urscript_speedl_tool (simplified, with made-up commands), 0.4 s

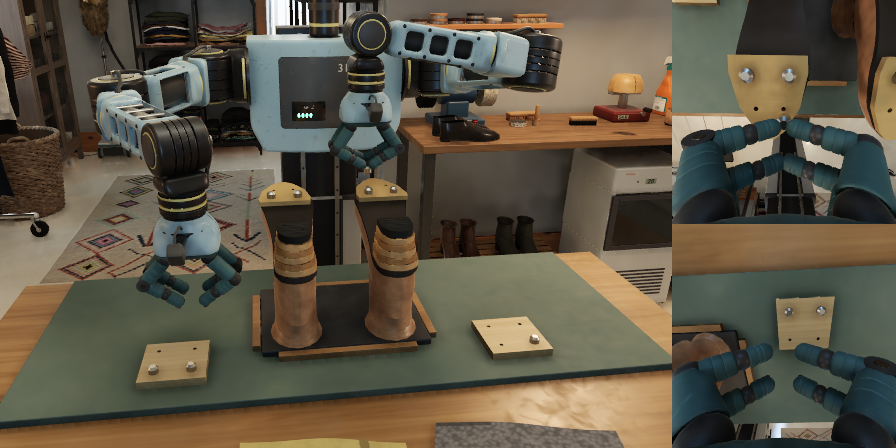R -193 397 697, 1 100 2, -100 1 -9, 18, tips 19 -17 109, 19 17 109, -19 17 109, -19 -17 109. L 48 284 952, 0 100 0, -99 0 -14, 4, tips 19 9 109, 19 -10 110, -19 -6 107, -19 6 107. Base. Camera 1383, 0 37 93, 100 0 0

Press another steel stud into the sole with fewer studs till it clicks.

right: speedl(in_tool([0.017, 0.012, 0.114, -0.02, 0.00, -0.06]), a=5)
right: rq_move(214)
right: set_thumb([0.000, 0.000, 0.000])
right: set_index([0.000, 0.000, 0.000])
right: set_middle([0.000, 0.000, 0.000])
right: set_ring([0.000, 0.000, 0.000])
left: speedl(in_tool([0.001, 0.001, 0.001, 0.00, 0.00, 0.00]), a=5)
left: rq_move(255)
left: set_thumb([0.000, 0.000, 0.000])
left: set_index([0.000, 0.000, 0.000])
left: set_middle([0.000, 0.000, 0.000])
left: set_ring([0.000, 0.000, 0.000])
set_base([0.000, 0.000, 0.000])
